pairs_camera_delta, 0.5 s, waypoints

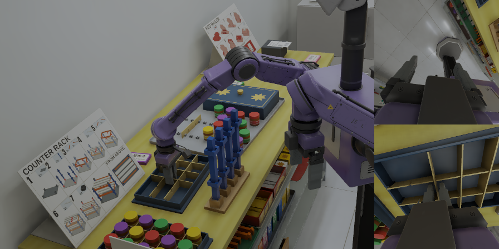R -57 193 1700, 11 86 49, 42 -49 76, 17. L 282 112 1140, 11 86 49, -21 -47 86, 94. Base. Camera 1035, -11 -86 -49

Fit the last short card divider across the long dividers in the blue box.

R: position x=+5 y=-73 z=+15 rotation rx=-1.2 ry=-8.8 rz=-4.8 grip=+8 | L: position x=+0 y=+0 z=+0 | base forward=+0 left=+0 turn_left=+0.0
